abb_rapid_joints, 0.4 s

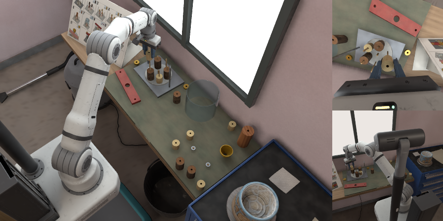R joints -27 46 71 0 63 10, 648 298 164, -1 -1 -100, -29 96 -1, 33. Torso joints 529. Base. Camera 8 -555 1285, 36 41 -84, 75 -66 0
MoveAbsJ [-27.0,46.5,71.4,-0.2,62.6,10.3], vmax, fine, tool0;
g_MoveTo 32.7;
Set_torso [528.7];
Set_base [0.0,0.0,0.0];

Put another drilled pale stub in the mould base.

MoveAbsJ [-26.8,47.5,72.1,0.3,61.1,9.9], vmax, fine, tool0;
g_MoveTo 27.0;
